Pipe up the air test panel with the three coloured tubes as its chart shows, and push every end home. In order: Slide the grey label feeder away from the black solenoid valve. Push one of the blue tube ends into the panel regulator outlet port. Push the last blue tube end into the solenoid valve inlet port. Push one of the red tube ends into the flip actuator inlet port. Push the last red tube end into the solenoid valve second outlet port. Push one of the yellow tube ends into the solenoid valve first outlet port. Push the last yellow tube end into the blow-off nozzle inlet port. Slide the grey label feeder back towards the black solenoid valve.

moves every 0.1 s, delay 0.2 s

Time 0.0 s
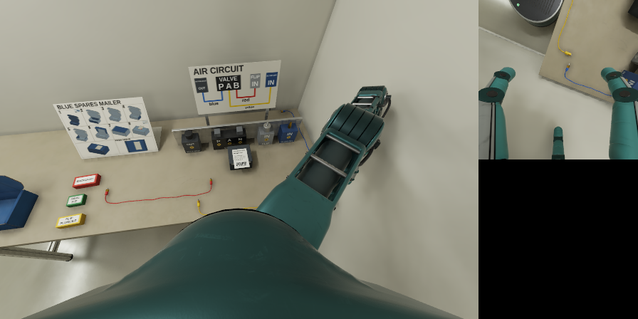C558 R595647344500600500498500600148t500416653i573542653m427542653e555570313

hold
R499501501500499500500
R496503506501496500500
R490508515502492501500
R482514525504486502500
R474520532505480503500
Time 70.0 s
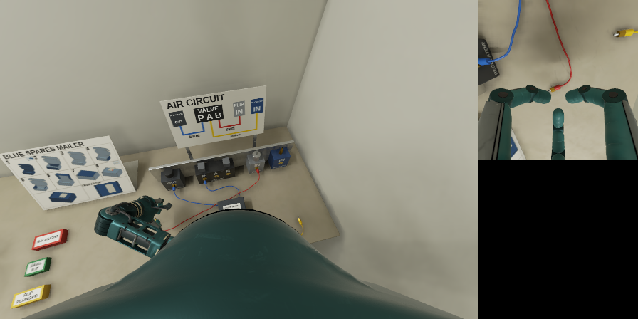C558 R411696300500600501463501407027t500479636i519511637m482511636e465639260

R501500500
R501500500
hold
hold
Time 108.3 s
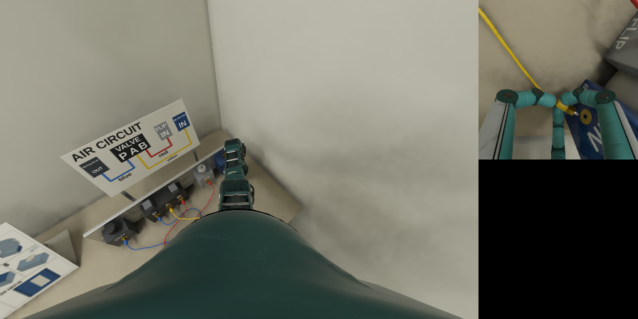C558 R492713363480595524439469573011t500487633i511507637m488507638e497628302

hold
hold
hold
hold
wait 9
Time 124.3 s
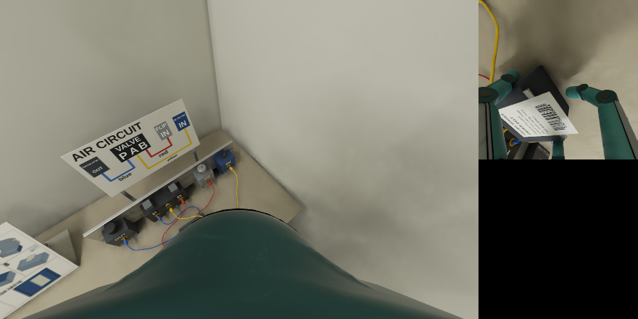C558 R467707276484597520461513409102t500423652i520512648m433539652e534640246

R484499517
R483499518
R483499518
R483499517
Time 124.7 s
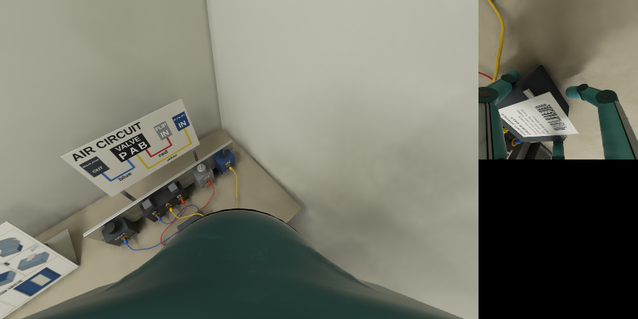C558 R464707280484597520461513409102t500424652i520512648m433539652e529642243

R485499515
R487499513
hold
R491499508
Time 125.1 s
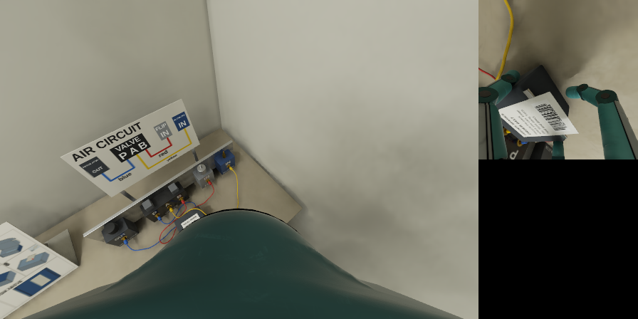C558 R460707285484597520461513409102t500424652i520512648m433539652e524643241

hold
hold
hold
R497499502t500521504m529483503
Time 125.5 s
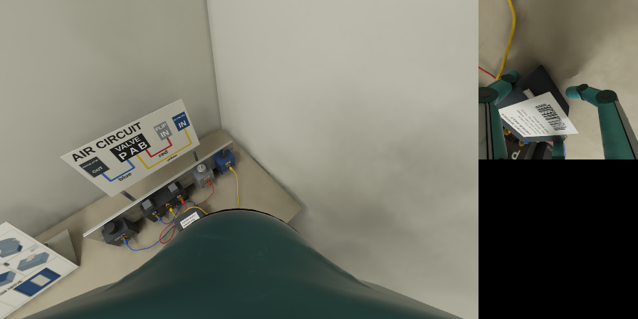C558 R459707286484597520461513409102t500424652i520512648m433539652e524644240

R500500500t500507502m510494503
R500499499t500499500m500500501
R501499499t500499500i501501500m500500501
R501498499t500499500i502501500m500500501
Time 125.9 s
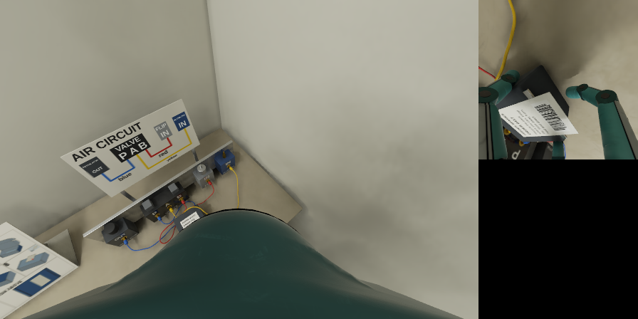C558 R460707285484597521461513409103t500422652i520512648m432539652e525643240

R502496498t500499500i503502500m500500501
R503492496t500498500i508505502m498501501
R504486495t500496500i520511503m492505497
R505475494t500493500i529517504m487508492
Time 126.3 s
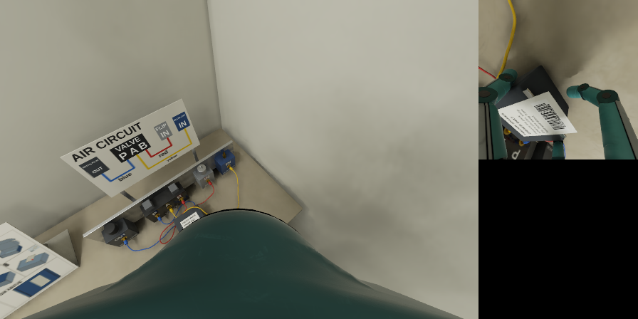C558 R460706284484597521461513409110t500419651i522513648m428541652e526643240

R505465494t500495499i535520503m485509489
R504459495t500490495i531518501m484509488
R503457497i528516496m490506492
R501460498t500495497i518511495m496503496
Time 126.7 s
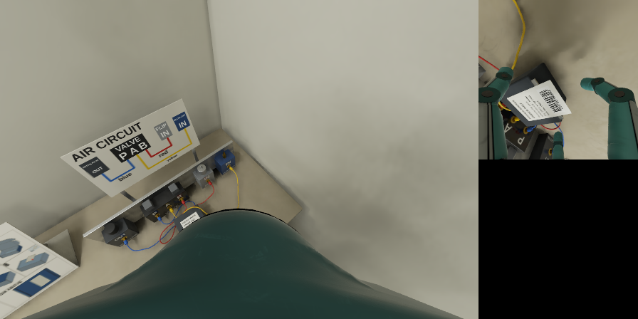C558 R463694282484597521461513409148t500413651i555532654m415549644e529642241

R500465499t500500501m501499500
R500476500t500504502m503498501
R500486501m503498502
R500493501m503498503
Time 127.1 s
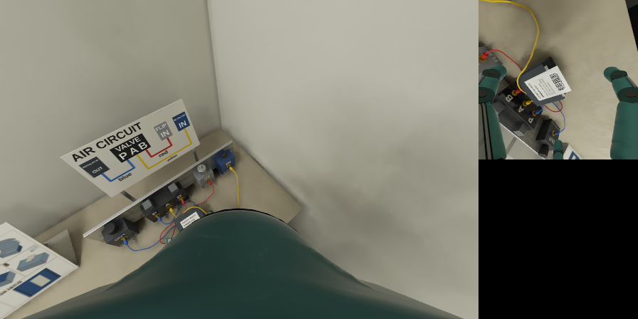C558 R463677281484597521461513409148t500406648i577544649m410552640e527643242

Rm503498503
Rm504498503
Rm504497503
Rm505497503
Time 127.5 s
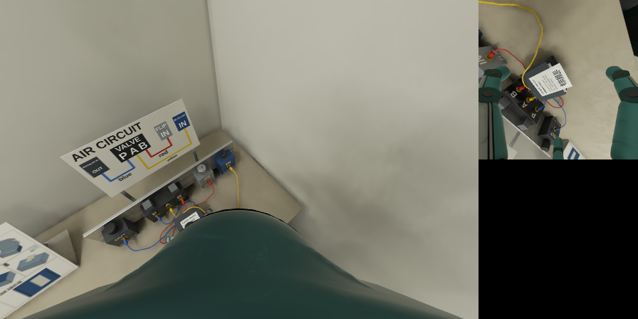C558 R463675281484597521461513409148t500410649i577545649m413550643e527643242

Rm505497504
Rm504497504
Rm504498503
hold
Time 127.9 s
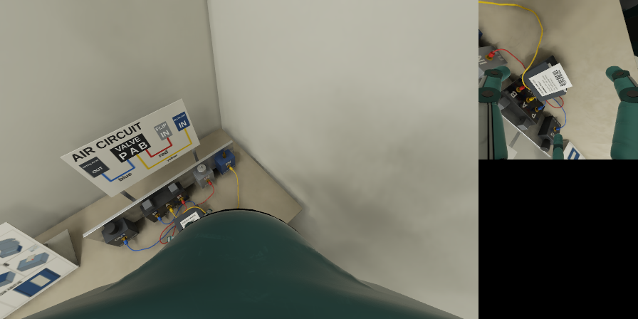C558 R463675281484597521461513409148t500410649i577545649m419547646e527643242

hold
hold
hold
hold
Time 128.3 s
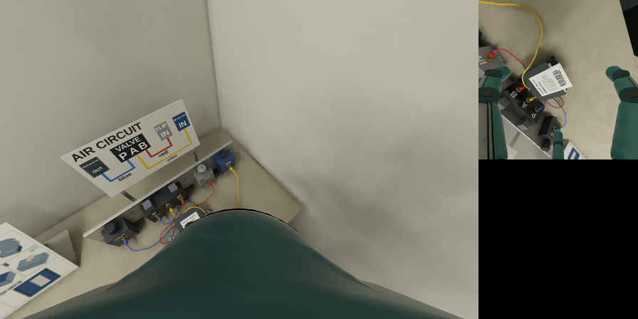C558 R463675281484597521461513409148t500410649i577545649m421545649e527643242

hold
hold
hold
hold
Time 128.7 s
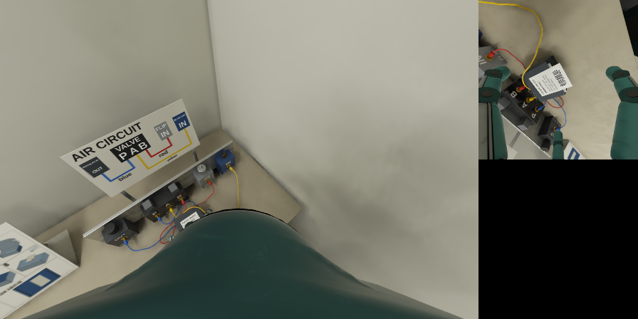C558 R463675281484597521461513409148t500410649i577545649m422545649e527643242

hold
hold
hold
hold
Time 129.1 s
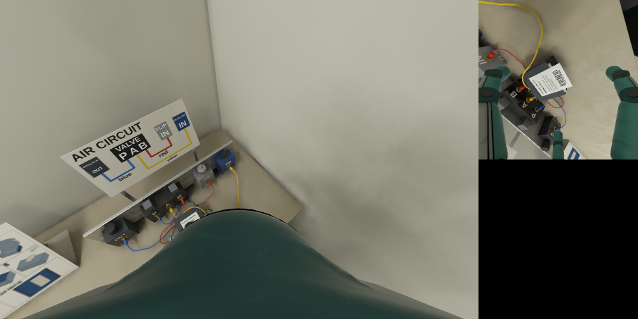C558 R463675281484597521461513409148t500410649i577545649m422545649e527643242

done
